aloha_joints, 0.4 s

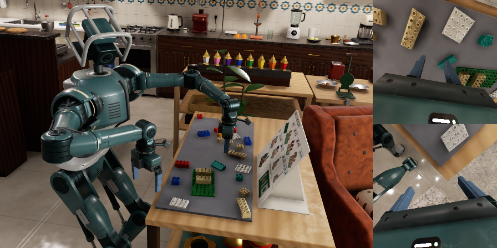R joints 101 67 -103 129 -89 84 -3, 350 -253 113, 1 0 -100, 90 -43 1, 110. L joints 93 28 -101 71 -84 82 49, 564 173 89, -1 0 -100, 12 -99 0, 46. Torso joints 371. Base. Camera 790 -1253 811, -26 88 -39, 95 30 3
[1.623, 0.493, -1.762, 1.244, -1.468, 1.432, 0.861, 0.42, 1.763, 1.167, -1.804, 2.249, -1.553, 1.473, -0.057, 1.00, 0.371, 0.000, 0.000, 0.000]

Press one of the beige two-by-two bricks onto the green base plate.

[1.597, 0.604, -1.754, 1.088, -1.476, 1.433, 0.550, 0.42, 1.763, 1.166, -1.804, 2.249, -1.553, 1.473, -0.057, 1.00, 0.371, 0.000, 0.000, 0.000]
